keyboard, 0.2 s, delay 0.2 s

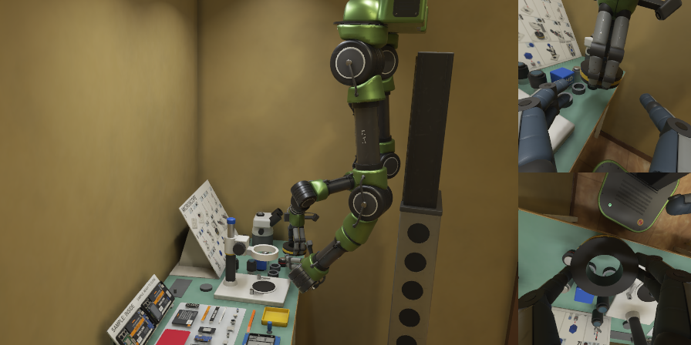R 150 697 1722, -1 100 0, 21 0 -98, 81, tips 0 -51 145, 12 47 147, -12 47 147. L 178 704 1641, -20 17 96, 97 -12 23, 102, tips 0 60 145, 12 -59 147, -12 -59 146. Base. Camera 1591, 1 23 97, 100 -3 0

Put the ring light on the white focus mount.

R> x15
